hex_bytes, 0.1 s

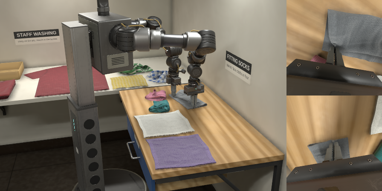R 270 787 1820, 0 100 1, -92 0 -40, 4. L 167 786 1996, 0 100 0, 40 0 -92, 4. Base. Camera 1608, -1 37 93, 100 3 0

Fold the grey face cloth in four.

7FC814808800800800D377FC7E7807800800800D35800800800
